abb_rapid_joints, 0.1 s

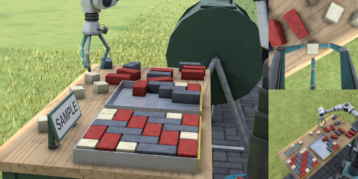R joints 98 35 -110 70 100 -75 27, 711 -298 69, 0 0 -100, 99 11 0, 66, tips 0 -39 200, 34 19 199, -34 19 199. Torso joints 342. Base. Camera 905 1600 518, -19 -94 -28, -98 19 2
MoveAbsJ [97.5,35.2,-110.1,70.1,99.8,-75.4,26.7], vmax, fine, tool0;
g_MoveTo 65.6;
Set_thumb [0.0,-39.3,199.5];
Set_index [34.3,19.4,199.1];
Set_middle [-33.8,19.2,199.4];
Set_torso [341.9];
Set_base [0.0,0.0,0.0];

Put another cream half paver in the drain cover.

MoveAbsJ [97.4,35.2,-110.2,70.2,99.5,-75.1,27.1], vmax, fine, tool0;
g_MoveTo 66.0;
Set_thumb [0.0,-39.2,199.7];
Set_index [33.8,19.2,199.2];
Set_middle [-34.1,19.5,199.4];
Set_base [0.1,0.0,0.0];
